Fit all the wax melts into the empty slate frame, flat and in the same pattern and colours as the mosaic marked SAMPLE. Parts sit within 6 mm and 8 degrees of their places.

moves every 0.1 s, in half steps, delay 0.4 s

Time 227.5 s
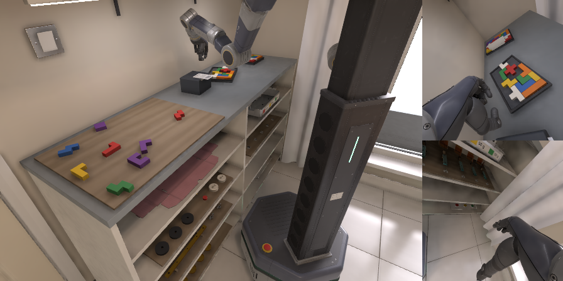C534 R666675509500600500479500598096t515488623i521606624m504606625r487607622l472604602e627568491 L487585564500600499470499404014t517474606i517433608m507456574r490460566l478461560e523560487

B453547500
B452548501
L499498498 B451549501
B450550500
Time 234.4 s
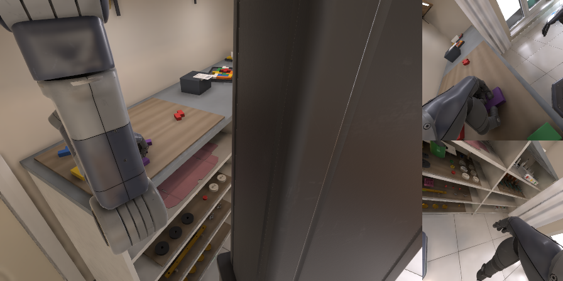C534 R584675383500600500479500598096t515488623i521606624m504606625r487607622l472604602e544568362 L439611389500600500442500418008t517470607i518439608m507456574r490460566l478461560e466571310

L501456497m500500497
L501454497m500500497r500500497l500500498
L499464498
L499484498i501509496m500500497r500499497l500500498
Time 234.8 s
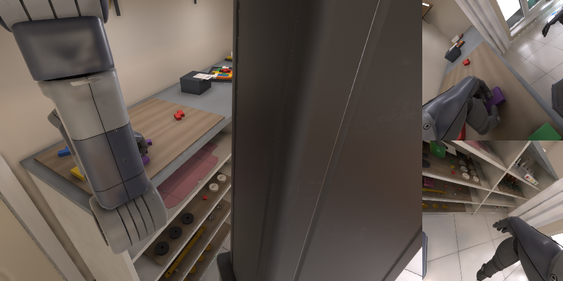C534 R584675383500600500479500598096t515488623i521606624m504606625r487607622l472604602e544568362 L439610389500600500442500418007t518469606i518439608m507456571r490460563l479461557e466571310

hold
Lm500500497l500499498
Lr499499498
hold
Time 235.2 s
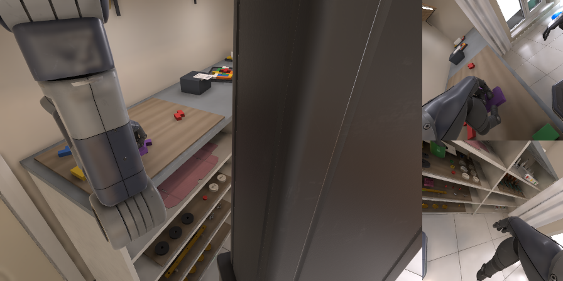C534 R584675383500600500479500598096t515488623i521606624m504606625r487607622l472604602e544568362 L439601389500600500442500418006t518469606i519439608m507456567r490460559l479460554e465572312

Lm500499499r499499499l500499499
B503497500
B508492500
L503498501r500498499 B514486500
B520480500
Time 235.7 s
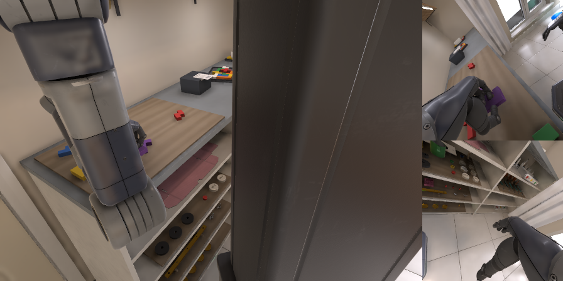C534 R584675383500600500479500598096t515488623i521606624m504606625r487607622l472604602e544568362 L439601389500600500442500418006t518469607i518439608m507456564r490459556l478459551e465572312

B525475500
B530470500
B535466500
B538462500
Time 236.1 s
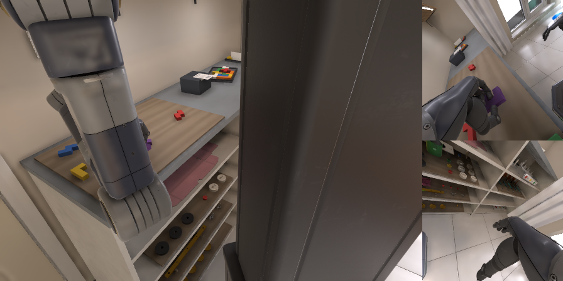C534 R587675388500600500479500598096t515488623i521606624m504606625r487607622l472604602e546568366 L442601394500600500442500418007t518469607i518439608m507455563r490457556l478458551e467572316

B541459500
B544457500
B547454500
B548452500
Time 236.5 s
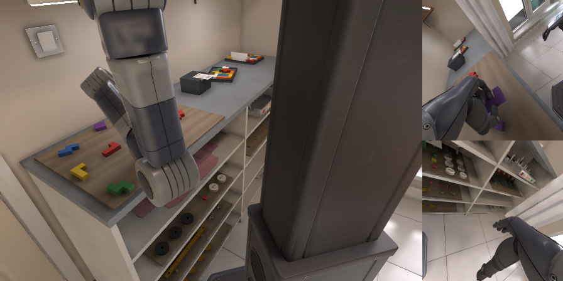C534 R598675405500600500479500598096t515488623i521606624m504606625r487607622l472604602e556568381 L453601411500600500442500418007t518469607i518439608m507455563r490457555l478458551e477572331

B549452500
B549452500
B548453501
B546454501
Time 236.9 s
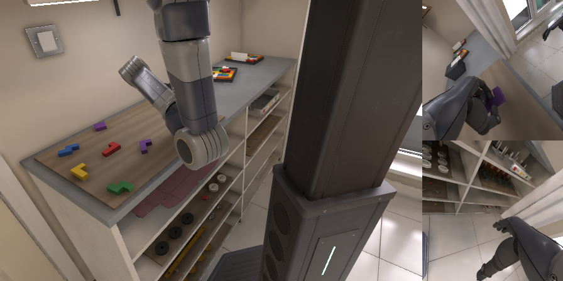C534 R611675425500600500479500598096t515488623i521606624m504606625r487607622l472604602e571568404 L466601432500600500442500418007t518469607i518439608m507455563r490457555l478458551e492572355

B544456500
B542459500
B539462500
B535465500
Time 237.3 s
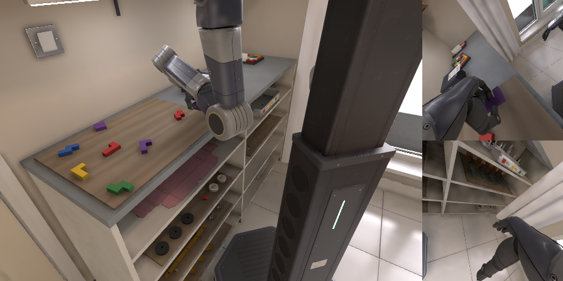C534 R630675455500600500479500598096t515488623i521606624m504606625r487607622l472604602e588568430 L485601461500600500442500418007t518469607i518439608m507455563r490457555l478458551e508572380

B530470500
B525475500
B520480500
B515485500
